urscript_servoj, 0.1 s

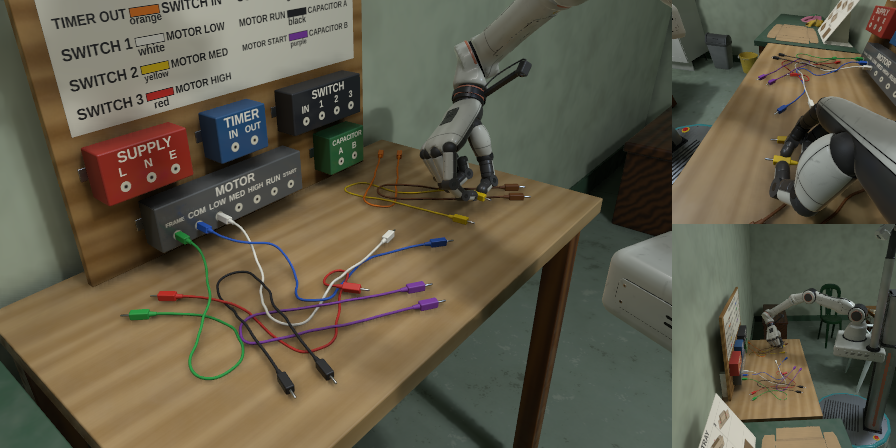R joints 8 70 55 -10 113 -143, 596 10 22, -47 -9 -88, -17 98 0, 0, tips 25 51 154, 26 79 157, 9 62 92, -14 59 81, -31 59 74. Torso joints 576. Base. Camera -145 654 497, 79 -37 -48, -44 -90 -4
servoj([0.1367, 1.2255, 0.9630, -0.1729, 1.9653, -2.4989])
rq_move(255)
set_thumb([0.025, 0.051, 0.154])
set_index([0.026, 0.079, 0.157])
set_middle([0.009, 0.062, 0.092])
set_ring([-0.014, 0.059, 0.081])
set_little([-0.031, 0.059, 0.074])
set_torso([0.576])
set_base([0.000, 0.000, 0.0000])

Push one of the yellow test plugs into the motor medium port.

servoj([0.1438, 1.1762, 1.0232, -0.0905, 1.9133, -2.3868])
rq_move(254)
set_thumb([0.026, 0.061, 0.150])
set_index([0.028, 0.070, 0.151])
set_middle([0.009, 0.063, 0.089])
set_ring([-0.015, 0.060, 0.080])
set_little([-0.030, 0.059, 0.073])
